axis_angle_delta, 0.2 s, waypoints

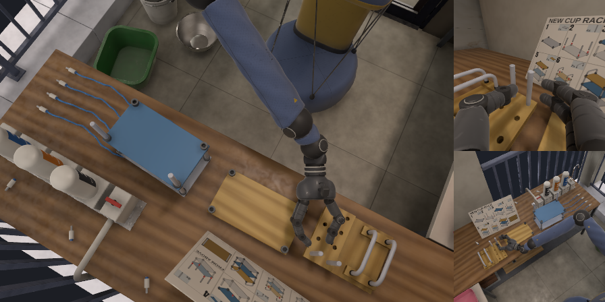R 987 297 108, 83 49 -27, 51 -86 0, 43, tips 0 -34 177, 15 32 178, -15 32 178. Base. Camera 1143 88 1112, -25 -14 -96, -48 88 0

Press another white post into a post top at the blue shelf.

position: 0.3 0.1 0.0; gripper: 4.1; thumb: 0.0 0.3 0.0; index: 0.0 -0.2 0.0; middle: 0.0 -0.2 0.0
base: 0.0 0.0 0.0
